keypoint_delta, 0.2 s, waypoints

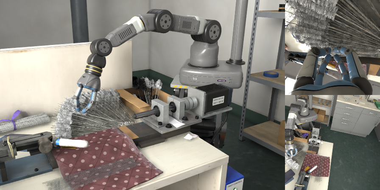R -215 375 937, -29 88 -37, 82 3 -58, 14, tips 0 -13 122, 15 0 123, 0 14 122, -13 0 122. Camera 1203, 0 33 95, 100 0 0

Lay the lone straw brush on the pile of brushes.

R499504500504500498497499503t500496500i502500499m500502500r497500500
